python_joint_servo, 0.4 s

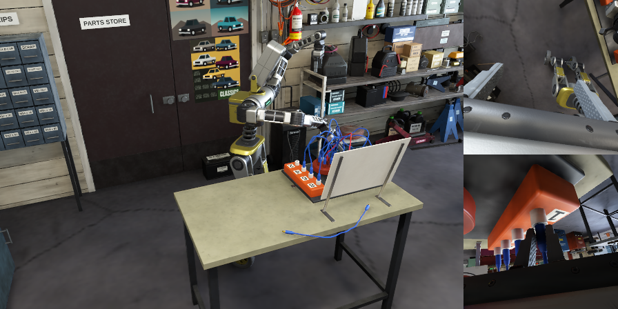R joints 89 -5 -114 73 49 -64 97, 570 78 108, 68 1 -73, -1 100 1, 16. L joints -4 134 34 83 135 -115 19, 325 360 522, 0 0 -100, 0 -100 0, 110. Torso joints 478. Base. Camera 864 -2093 1151, -39 80 -45, 91 42 -4
right.servo_j([1.558, -0.083, -1.984, 1.266, 0.862, -1.108, 1.690])
right.gripper.move(0.016)
left.servo_j([-0.065, 2.337, 0.590, 1.447, 2.364, -2.013, 0.333])
left.gripper.move(0.110)
torso.move(0.478)
base.move(0.000, 0.000, 0.000)

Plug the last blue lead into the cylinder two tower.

right.servo_j([1.584, -0.067, -1.970, 1.335, 0.863, -1.156, 1.720])
right.gripper.move(0.030)
left.servo_j([-0.062, 2.331, 0.588, 1.460, 2.362, -2.008, 0.338])
torso.move(0.480)
